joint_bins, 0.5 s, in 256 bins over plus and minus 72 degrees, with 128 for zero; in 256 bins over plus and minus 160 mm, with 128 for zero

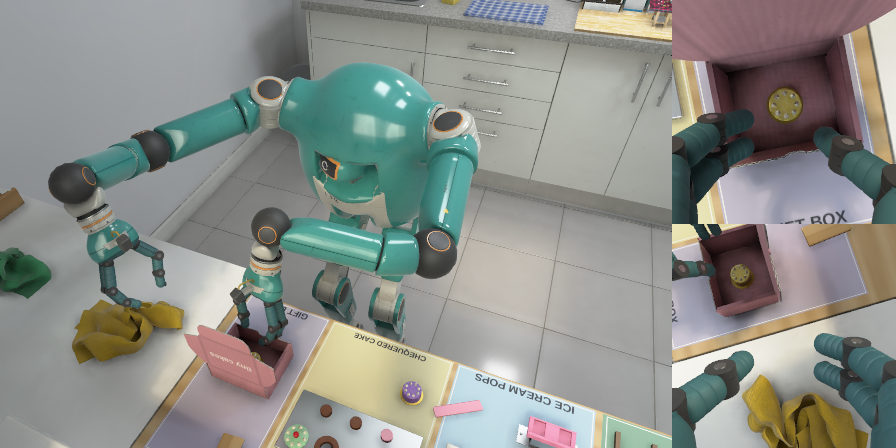R joints 98 56 -36 65 93 -97 45, 647 -201 209, 12 44 -89, 97 -24 1, 44, tips 0 -31 145, 12 30 146, -12 30 146. L joints 100 34 -58 91 -118 92 -31, 582 -15 98, 35 -9 -93, -24 -97 0, 43, tips 0 31 145, 12 -30 146, -12 -30 147. Torso joints 401. Base. Camera 1040 400 931, -66 -32 -68, -40 91 -4

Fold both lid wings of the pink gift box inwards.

135 120 122 120 123 124 123 90 128 128 128 128 128 128 128 128 128 130 140 136 132 145 129 90 88 128 128 128 128 128 128 128 128 128 128 128 128 128
